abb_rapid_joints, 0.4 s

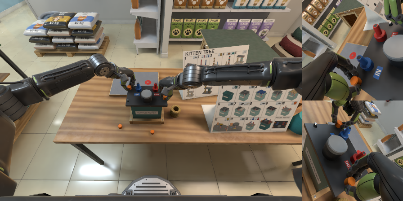R joints 95 36 -114 105 57 -42 53, 506 -69 185, 0 0 -100, 82 57 0, 15, tips 15 31 125, 24 60 125, 6 62 126, -10 41 60, -22 40 54. L joints 74 39 -83 89 66 -51 19, 574 117 183, 0 -1 -100, -82 58 -1, 15, tips 16 -31 124, 24 -61 125, 6 -61 125, -10 -41 59, -22 -41 54. Torso joints 463. Base. Head 0 52. Camera 100 0 675, 61 0 -79, 0 -100 0
T_ROB_R: MoveAbsJ [94.9,35.6,-113.6,105.2,57.1,-41.5,53.3], vmax, fine, tool0;
T_ROB_R: g_MoveTo 14.6;
T_ROB_R: Set_thumb [14.8,31.3,124.8];
T_ROB_R: Set_index [23.9,60.1,125.4];
T_ROB_R: Set_middle [6.2,61.7,126.0];
T_ROB_R: Set_ring [-10.1,41.2,59.6];
T_ROB_R: Set_little [-21.6,40.2,53.8];
T_ROB_L: MoveAbsJ [73.8,38.6,-83.1,89.1,65.9,-50.6,19.3], vmax, fine, tool0;
T_ROB_L: g_MoveTo 15.4;
T_ROB_L: Set_thumb [15.7,-30.6,124.0];
T_ROB_L: Set_index [23.6,-60.9,125.3];
T_ROB_L: Set_middle [6.4,-61.2,125.1];
T_ROB_L: Set_ring [-9.8,-41.3,59.1];
T_ROB_L: Set_little [-21.8,-40.7,53.6];
Set_torso [463.5];
Set_base [0.0,0.0,0.0];
Set_head [0.0,52.1];

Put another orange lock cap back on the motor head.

T_ROB_R: MoveAbsJ [94.6,35.5,-113.6,105.1,56.6,-41.4,53.5], vmax, fine, tool0;
T_ROB_R: g_MoveTo 0.1;
T_ROB_R: Set_thumb [17.4,56.9,114.8];
T_ROB_R: Set_index [21.4,48.5,120.4];
T_ROB_R: Set_middle [5.3,48.1,118.9];
T_ROB_R: Set_ring [-10.1,42.2,58.1];
T_ROB_R: Set_little [-21.4,40.7,53.3];
T_ROB_L: MoveAbsJ [73.6,38.5,-83.1,89.0,65.7,-50.4,19.3], vmax, fine, tool0;
T_ROB_L: g_MoveTo 0.0;
T_ROB_L: Set_thumb [18.2,-54.7,115.5];
T_ROB_L: Set_index [22.1,-49.3,120.7];
T_ROB_L: Set_middle [5.3,-49.1,119.5];
T_ROB_L: Set_ring [-9.8,-41.8,58.5];
T_ROB_L: Set_little [-21.6,-40.7,53.5];
